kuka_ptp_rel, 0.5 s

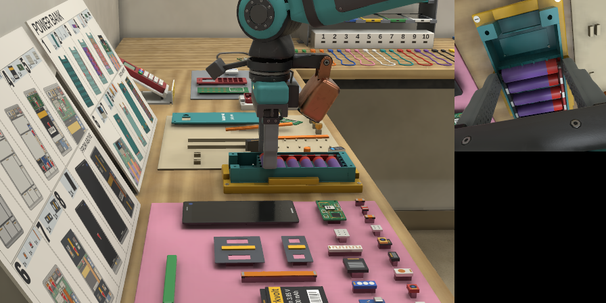R joints 16 11 95 0 73 150, 736 -195 872, 0 0 -100, 23 -97 0, 73. Camera 605 818 1208, 18 -93 -31, -98 -19 1

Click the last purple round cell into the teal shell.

PTP_REL {A1 0.09, A2 -0.31, A3 -0.20, A4 0.00, A5 0.51, A6 -0.09}
GRIP(70.8)
